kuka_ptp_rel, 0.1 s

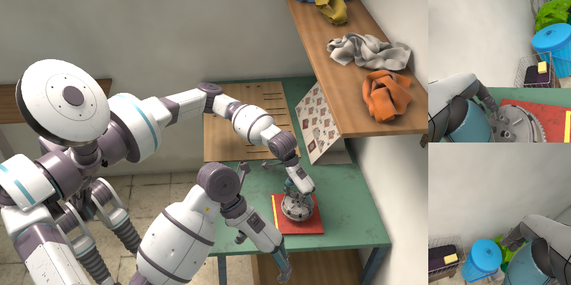R joints 108 14 -58 105 52 -114 70, 686 100 458, 0 1 -100, 100 0 0, 119, tips 21 -14 152, 30 130 154, 6 130 155. L joints -6 65 27 116 60 -60 10, 546 565 104, -1 4 -100, -100 7 1, 60, tips 22 -3 154, 22 -111 155, 9 -56 78. Torso joints 474. Base. Camera 959 -336 1351, -50 52 -69, 75 66 -4

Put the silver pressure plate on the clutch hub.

L: PTP_REL {A1 0.01, A2 -0.02, A3 -0.07, A4 -0.04, A5 -0.03, A6 0.06, A7 -0.01}
L: GRIP(59.5)
L: SET_thumb({thumb_x 0.3, thumb_y 11.0, thumb_z 0.0})
L: SET_index({index_x -0.7, index_y -9.9, index_z -0.4})
